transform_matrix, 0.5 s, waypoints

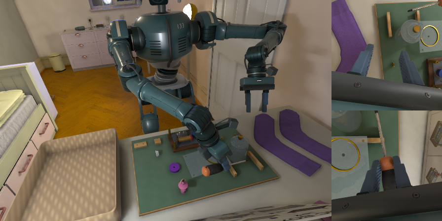R 625 47 95, 11 41 -91, 96 18 20, 23. L 487 246 185, 47 -15 -87, -30 -95 0, 47. Base. Camera 993 -201 590, -82 15 -55, 23 97 -7
right matrix: -0.240 0.965 0.109 0.625 0.895 0.176 0.411 0.047 0.377 0.196 -0.905 0.095; gripper: 0.023
left matrix: 0.828 -0.298 0.475 0.487 -0.258 -0.955 -0.149 0.246 0.498 0.001 -0.867 0.185; gripper: 0.047
base: 0.000 0.000 0.000

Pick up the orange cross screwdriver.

right matrix: -0.729 0.684 0.001 0.604 0.678 0.722 0.134 0.033 0.091 0.099 -0.991 0.185; gripper: 0.013
left matrix: 0.837 -0.281 0.470 0.487 -0.242 -0.960 -0.143 0.242 0.492 0.006 -0.871 0.187
